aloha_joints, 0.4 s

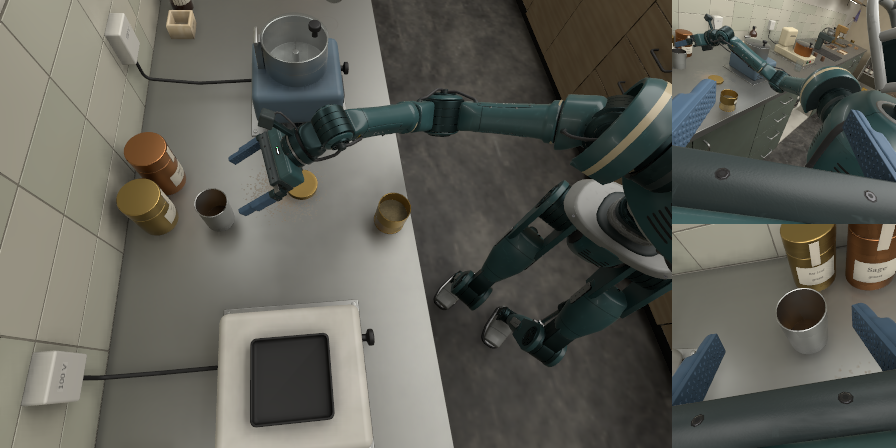R joints 20 62 13 78 -141 57 19, 528 -700 155, 73 -46 -51, -56 -83 -5, 110. L joints 60 35 -7 114 -47 78 -12, 317 116 427, -22 -97 -7, -97 22 8, 110. Torso joints 401. Camera 697 -363 771, -33 -22 -92, -64 77 5
[1.045, 0.615, -0.118, 1.993, -0.822, 1.367, -0.214, 1.00, 0.349, 1.075, 0.221, 1.366, -2.464, 0.990, 0.333, 1.00, 0.401]

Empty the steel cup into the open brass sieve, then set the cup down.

[1.045, 0.615, -0.118, 1.993, -0.821, 1.367, -0.214, 1.00, 0.553, 1.048, 0.049, 1.170, -2.527, 0.950, 0.287, 1.00, 0.401]
